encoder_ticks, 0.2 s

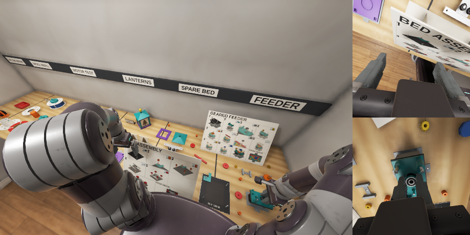R joints 35 18 31 116 0 14 55, 299 -359 876, 0 0 -100, -100 1 0, 21. L joints 42 -10 8 131 0 50 -30, 236 348 1073, 1 1 -100, 21 -98 -1, 94. Torso joints 703. Base. Camera 20 24 1584, 69 22 -69, 30 -95 0
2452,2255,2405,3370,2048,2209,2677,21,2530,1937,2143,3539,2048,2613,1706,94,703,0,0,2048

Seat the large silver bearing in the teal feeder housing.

2451,2265,2411,3365,2048,2200,2679,0,2530,1937,2143,3539,2048,2613,1706,94,703,0,0,2048
